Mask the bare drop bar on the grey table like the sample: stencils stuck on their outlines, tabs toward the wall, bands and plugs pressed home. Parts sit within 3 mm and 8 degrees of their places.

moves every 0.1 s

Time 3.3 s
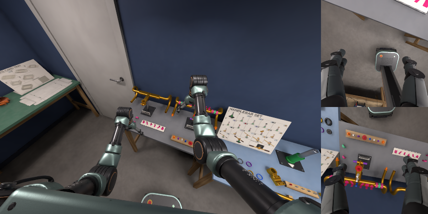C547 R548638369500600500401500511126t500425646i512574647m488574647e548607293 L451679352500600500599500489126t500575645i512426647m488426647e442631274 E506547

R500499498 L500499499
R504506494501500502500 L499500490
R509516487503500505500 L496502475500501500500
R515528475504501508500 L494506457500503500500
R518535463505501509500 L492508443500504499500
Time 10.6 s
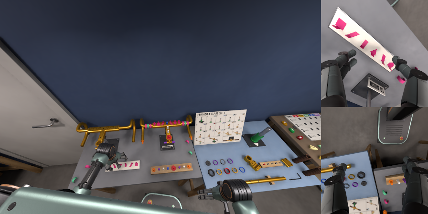C547 R572690266498600499400498505126t500425646i512574647m488574647e576621188 L427709310500600497426498432083t500551646i512450647m488450647e418632236 E506547

hold
L501499499
hold
L500499499
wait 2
Lt500478500i500497500m500519500
Lt500468500m500524501
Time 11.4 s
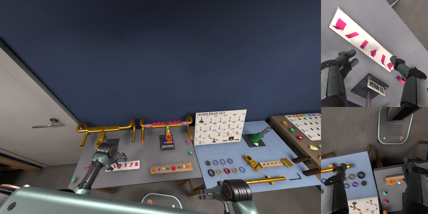C547 R572690266498600499400498505126t500425646i512574647m488574647e576621188 L427709310500600497426498432068t500539646i512449647m488459648e418632235 E506547

Lt500471499m500523500
Lm500520499
hold
Lt500498500
hold
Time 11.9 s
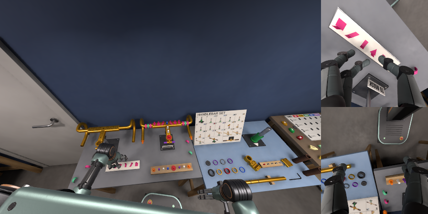C547 R572690266498600499400498505126t500425646i512574647m488574647e576621188 L427709310500600497426498432034t500517646i512448647m488483647e418632235 E506547

hold
hold
L501507503
L501515506
L501520506
L501519503
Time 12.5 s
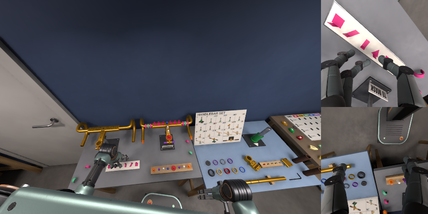C547 R572690266498600499400498505126t500425646i512574647m488574647e576621188 L427715312500600497426498432034t500517646i512448647m488484647e420633238 E506547

L500515501
L500509500
L500504499
hold
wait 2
Lt500494499m500507498
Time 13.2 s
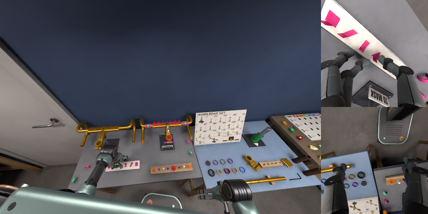C547 R572690266498600499400498505126t500425646i512574647m488574647e576621188 L427719312500600497426498432034t500517646i512448647m488484647e422633240 E506547

hold
Lt500494499m500507498
Lt500494499m500506498
Lt500494499m500506498
Lt500494499m500506498
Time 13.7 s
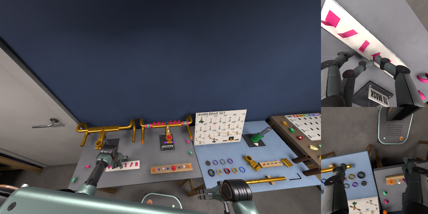C547 R572690266498600499400498505126t500425646i512574647m488574647e576621188 L427719312500600497426498432020t500508644i512448647m488493644e422633240 E506547

L500500500t500494499m500505498
Lt500496499m500505498
Lm500506497
hold
Lm500506497
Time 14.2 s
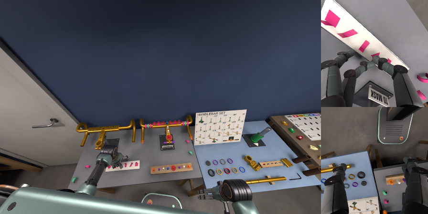C547 R572690266498600499400498505126t500425646i512574647m488574647e576621188 L427719312500600497426498432015t500505644i512448647m488496643e422633240 E506547

Lt500498498m500506497
hold
L500497499m500506497
L500494499
L500492499
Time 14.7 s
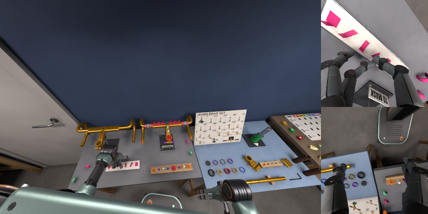C547 R572690266498600499400498505126t500425646i512574647m488574647e576621188 L427718312500600497426498432016t500505643i512448647m488497642e421633239 E506547

L500492500
L500494500
L500496500
L500497500
hold
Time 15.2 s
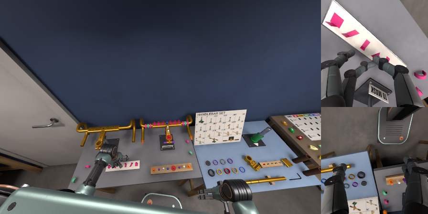C547 R572690266498600499400498505126t500425646i512574647m488574647e576621188 L427715312500600497426498432016t500505643i512448647m488497642e421633239 E506547

hold
hold
L497487507
L493473516498499501500
L490459527497499502500
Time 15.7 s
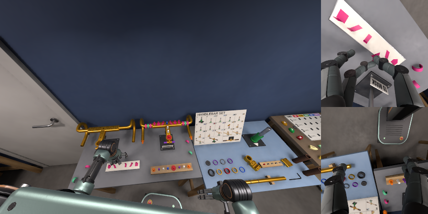C547 R572690266498600499400498505126t500425646i512574647m488574647e575621188 L426708317499600496427496432016t500505643i512448647m488497642e419633241 E506547

L488450533496499502500
L486446536496500502500
L485444537496500502500
L483446536497499502500
L479446536498499502500
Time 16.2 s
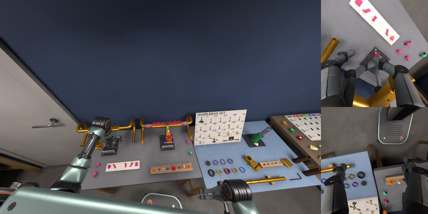C547 R572690265498600499400498505126t500425646i512574647m488574647e576621188 L418681335496599490428490431016t500505643i512448647m488497642e412629260 E506547

L473449536
L466456534499500499500
L455467532501500498500
L447480529502501498500
L440491527504501499500
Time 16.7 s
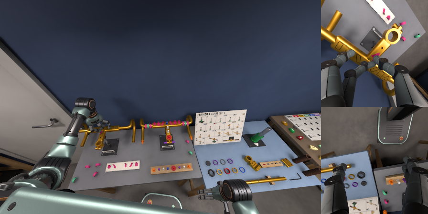C547 R572690265498600499400498505126t500425646i512574647m488574647e576621187 L396664352498600490427492432016t500505643i512448647m488497642e401617278 E506547

L440498524505501498500
L448504518505501498500
L459505514504501499500
L472505509503500500500
L484503505502500500500
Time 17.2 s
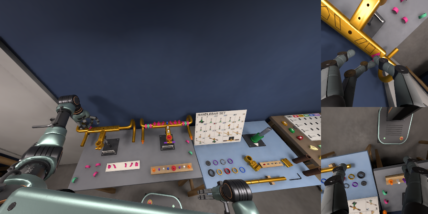C547 R573690265498600499400498505126t500425646i512574647m488574647e576620187 L374666361501600496427498432016t500505643i512448647m488497642e395607286 E506547

L492501501
L498500499501500501500
hold
L501499499
L501499499
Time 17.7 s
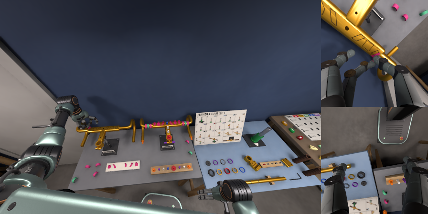C547 R573690265498600499400498505126t500425646i512574647m488574647e576620187 L373666361500600497427498432016t500505643i512448647m488497642e395606286 E506547

L500503500497500499500
L501507500495499499500
L502508500496500499500
L502507499
L500504498500500500500
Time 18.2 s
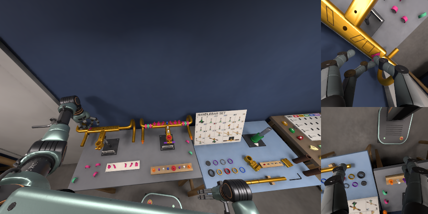C547 R572690265498600498400498505126t500425646i512574647m488574647e576620187 L373670361502600492427496432016t500505643i512448647m488497642e397605290 E506547

hold
L501500498
hold
hold
hold
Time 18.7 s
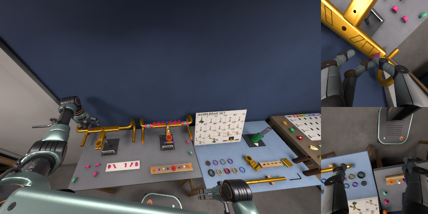C547 R573690265498600499400498505126t500425646i512574647m488574647e576620187 L373671361502600493427496432016t500505643i512448647m488497642e398606291 E506547

hold
Lt500504501m500496502
Lt500506502m500494503
Lm500494503
Lt500504500m500495502
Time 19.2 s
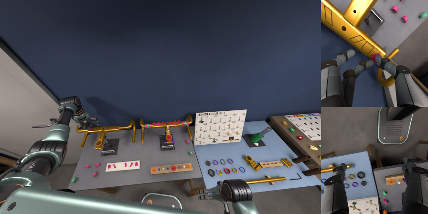C547 R573690265498600499400498505126t500425646i512574647m488574647e576620187 L373671361502600492427496432024t500511645i512448647m488492645e398606290 E506547

Lt500501500m500499501
hold
Lt500499501m500501501
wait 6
L501498498
hold
hold
hold
Lt500504500m500497500
hold
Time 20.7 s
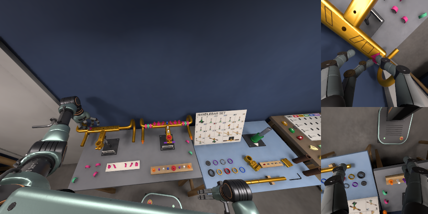C547 R573690265498600499400498505126t500425646i512574647m488574647e576620187 L373671361502600492427496432024t500511645i512448647m488491646e398606290 E506547

Lt500504500
Lt500504500m500497500
Lm500497500
Lm500496500
Lm500496500
hold
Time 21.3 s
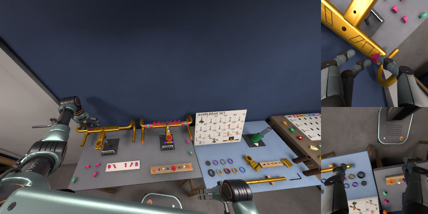C547 R573690265498600499400498505126t500425646i512574647m488574647e576620187 L373671361502600493427496432034t500517645i512448647m488485646e398606290 E506547

hold
L502498500
L504498501
L505499502
L506500502
L504502501
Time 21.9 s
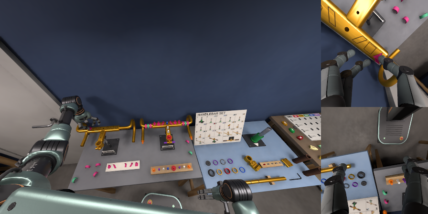C547 R573690265498600499400498505126t500425646i512574647m488574647e576620187 L375671362502600492427496432034t500517645i512448647m488484646e399606291 E506547

L502503500
L500504499
L501505499
L501506499
Lt500501501
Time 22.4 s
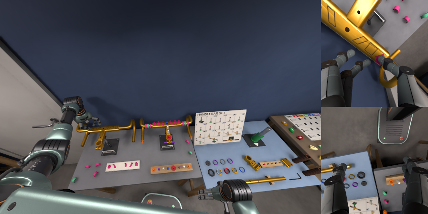C547 R572690266498600499400498505126t500425646i512574647m488574647e575621188 L375672363501600493427496432034t500517645i512448647m488484646e399606293 E506547

Lt500502502
hold
L500503498t500503503
L500493498
L502481496500500500500
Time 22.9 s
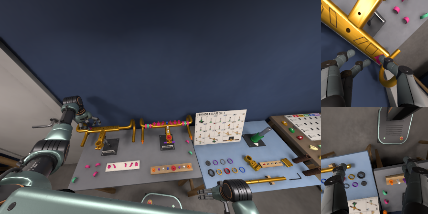C547 R572690265498600499400498505126t500425646i512574647m488574647e576621187 L375670362501600492427496432036t500519648i512448647m488484646e399606291 E506547

L515471490t500501500
L533470483499500500500t500498498
L548483476497500500500
L554499474497500499500
L555512473497500499500
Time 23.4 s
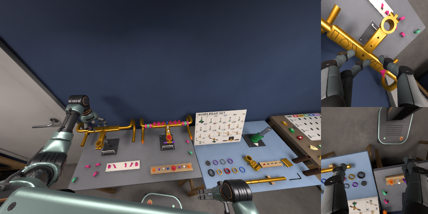C547 R572690265498600499400498505126t500425646i512574647m488574647e576620188 L395663353501599490427494432034t500518646i512448647m488484646e398613281 E506547

L553518474
L551523473499500498500
L548526473
L546530472501500497500
L545533471502500497500
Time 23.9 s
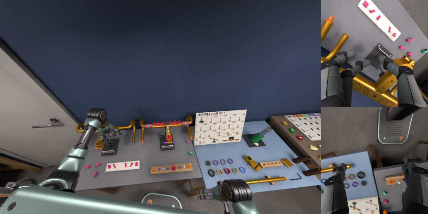C547 R573690265498600499400498505126t500425646i512574647m488574647e576621187 L420676339504599489427495432034t500518646i512448647m488484646e409625268 E506547

L542534471502500497500
L542535472502500497500
L541536472503500497500
L540537472503500497500
L540538472504500497500
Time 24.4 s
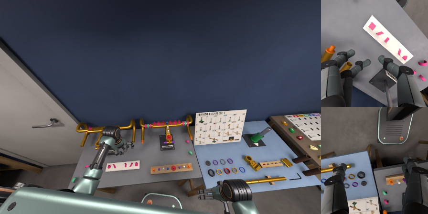C547 R572690265498600499400498505126t500425646i512574647m488574647e575621188 L441695325508599494427502432034t500518646i512448647m488484646e425634251 E506547

L539536472504500497500
L533531476503500497500
L526525481502500498500
L518517487502500499500
L511510491
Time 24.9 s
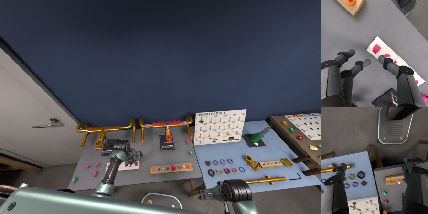C547 R572690266498600499400498505126t500425646i512574647m488574647e575621188 L455709315512599498427508432034t500518646i512448647m488484646e439636239 E506547

L505505496
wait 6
L499500500
hold
hold
hold
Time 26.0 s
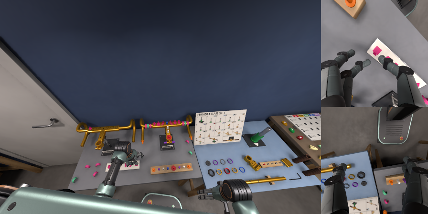C547 R572690266498600499400498505126t500425646i512574647m488574647e575621188 L456710315512599499427508432034t500518646i512448647m488484646e440636238 E506547

L500506500
L501513500500499499500
L502518500
L502517500
L502513500
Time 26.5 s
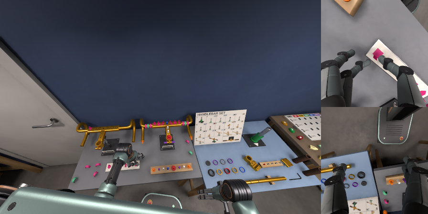C547 R572690266498600499400498505126t500425646i512574647m488574647e575621188 L457717315513599498427508432034t500518646i512448647m488484646e441636240 E506547

L501508499
L500504499
L500501499
hold
hold
Lt500494499m500507498
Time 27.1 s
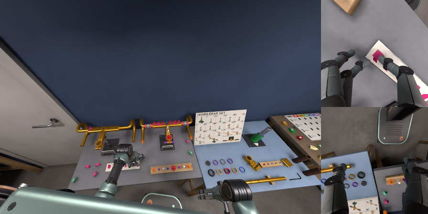C547 R572690266498600499400498505126t500425646i512574647m488574647e575621188 L457719315513599499427508432034t500517646i512448647m488484646e441636241 E506547

hold
Lt500494499m500506498
Lt500494498m500506498
Lt500494498m500505498
Lt500494499m500505499
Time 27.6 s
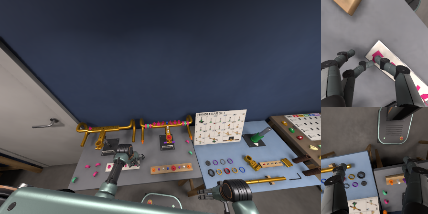C547 R572690266498600499400498505126t500425646i512574647m488574647e575621188 L457719315513599499427508432020t500508643i512448647m488494643e441636241 E506547

Lt500495499m500505499
Lm500505499
Lt500496499m500505497
Lm500506497
Lt500495500m500506497
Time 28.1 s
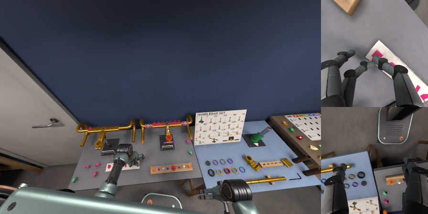C547 R572690266498600499400498505126t500425646i512574647m488574647e575621188 L457719315513599499427508432015t500505644i512448647m488496643e441636241 E506547

Lm500506497
L500499500
L500494500t500498498
L498486501
L491469505
